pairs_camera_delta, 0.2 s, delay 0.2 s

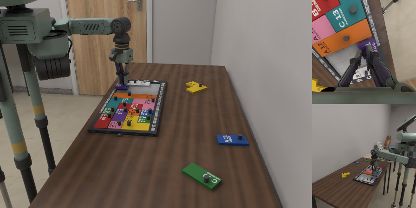R -150 -112 1229, -1 90 44, -88 -22 43, 12. Base. Camera 517, 1 -90 -44

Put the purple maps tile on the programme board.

position x=+1 y=+19 z=+9 rotation rx=+0.0 ry=+0.2 rz=+0.1 grip=-11 | base forward=+0 left=+0 turn_left=+0.0
